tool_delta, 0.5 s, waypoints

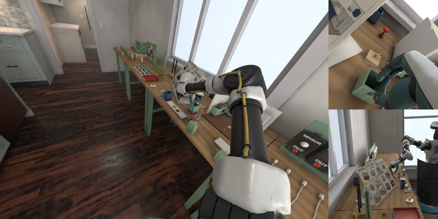R 265 406 661, 13 99 6, 88 -14 46, 18, tips 15 30 124, 24 63 126, 6 63 125, -10 41 66, -21 40 59. Base. Head -45 30. Camera 503, 8 61 79, 99 -13 0

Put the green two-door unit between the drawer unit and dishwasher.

R501496527500500500501t500500500i500501500m500500500r500500500l500500500 B500500500
